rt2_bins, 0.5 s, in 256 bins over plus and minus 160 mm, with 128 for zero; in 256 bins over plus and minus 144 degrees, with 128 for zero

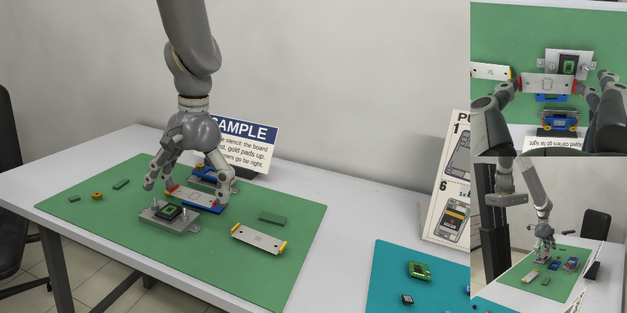R 523 -176 903, 0 -1 -100, -13 99 -1, 109, tips 0 -70 176, 30 99 175, 0 62 178, -30 99 175. Camera 59 -571 1254, 77 49 -41, 56 -83 6

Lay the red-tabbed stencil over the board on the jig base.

0 103 158 119 128 128 128 97 128 128 128 128 125 129 128 128 128 128 125 129
